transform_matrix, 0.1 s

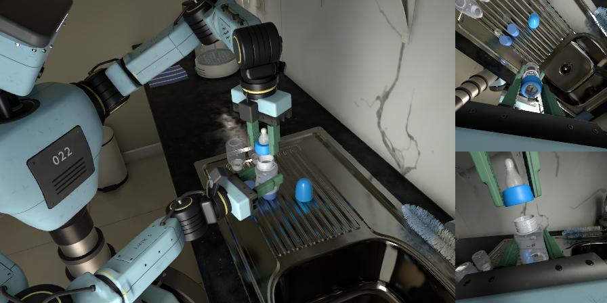R 484 204 1018, 49 87 0, 87 -49 0, 45. L 480 198 1100, 1 -1 -100, 95 -31 1, 41. Camera 744 -359 1536, -44 68 -58, 88 46 -12
right matrix: 0.000 0.871 0.491 0.484 0.005 -0.491 0.871 0.204 1.000 0.003 -0.004 1.018; gripper: 0.045
left matrix: 0.312 0.950 0.008 0.480 0.950 -0.312 -0.005 0.198 -0.002 0.009 -1.000 1.100; gripper: 0.041

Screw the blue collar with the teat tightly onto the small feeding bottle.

right matrix: 0.000 0.872 0.490 0.484 0.005 -0.490 0.872 0.204 1.000 0.002 -0.005 1.018; gripper: 0.035
left matrix: 0.194 0.981 0.009 0.479 0.981 -0.194 -0.004 0.198 -0.002 0.009 -1.000 1.088; gripper: 0.032
